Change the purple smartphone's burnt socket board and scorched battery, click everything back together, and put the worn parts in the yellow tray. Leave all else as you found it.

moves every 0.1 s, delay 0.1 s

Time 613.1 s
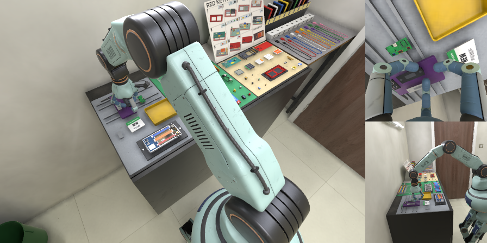C555 R446651374501600500463500407029t500477633i519511633m480512633e494537319

R532497455500487500500t500504500i496497500m504498500
R532498456499487500500t500504501i497498501
R532498456499487500500t500504501i496498501m504498501
R532498456500487500500t500504500i496498500m504497500
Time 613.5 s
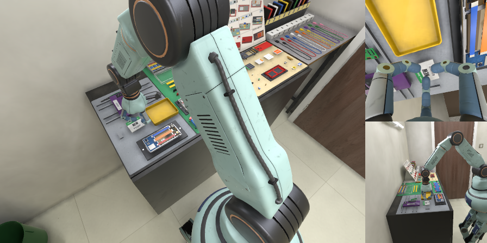C555 R460650355500600500483500401022t500481633i516509633m483510633e502524308

R532498456500487500500t500504500
R531499457499487500500t500501498i497498498m503498498
R525499465499489499500t500502500i499499500m501499500
R518499475499492499500t500501499i498499499m503499499
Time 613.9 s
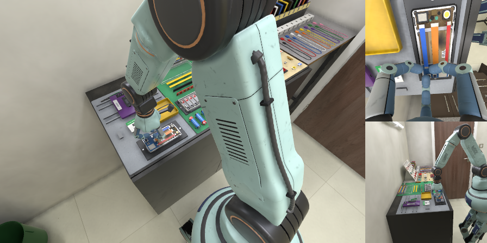C555 R473650336499600501503501400014t500484632i512507632m487507632e510516299

R509499487i498499499
R503500496500499500500t500501500i500500501m500500501
Rt500500501i501501501
hold
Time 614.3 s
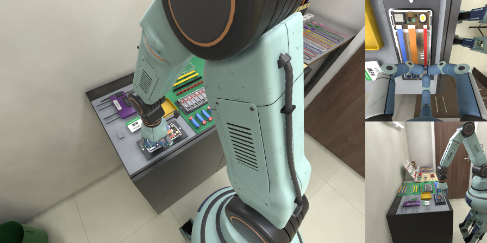C555 R477650331499600501508501400011t500486632i512507632m488507633e512514296

R499501500
R499508500
R498514501
R498511501
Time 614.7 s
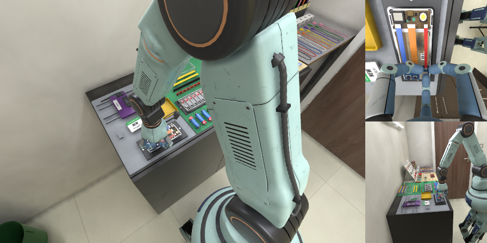C555 R476653331499600501508501400012t500485633i512507633m488507633e509516299

hold
hold
hold
Rt500504501i496498501m505497500
hold
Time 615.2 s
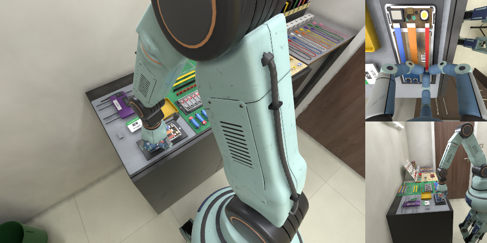C555 R476653331499600501508501400010t500487632i512507632m489506633e509516299

Ri496497500
Rt500504500i496497500m505497499
Rt500504500i500500501
Rt500505500m501500499
